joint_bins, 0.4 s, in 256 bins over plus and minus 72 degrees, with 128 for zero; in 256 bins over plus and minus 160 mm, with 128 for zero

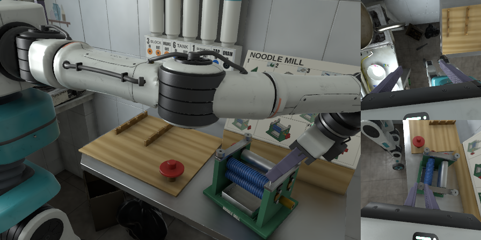R joints 82 95 -88 50 -63 99 -118, 267 -669 196, 12 43 -90, 96 -28 -1, 22. L joints 132 55 -95 116 -54 105 -115, 331 230 406, 0 0 -100, 0 -100 0, 128. Torso joints 401. Base. Camera -250 -695 578, 77 42 -47, 49 -87 2

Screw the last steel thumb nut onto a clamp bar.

125 127 123 128 133 122 125 0 128 128 128 128 128 128 128 255 128 128 128 128
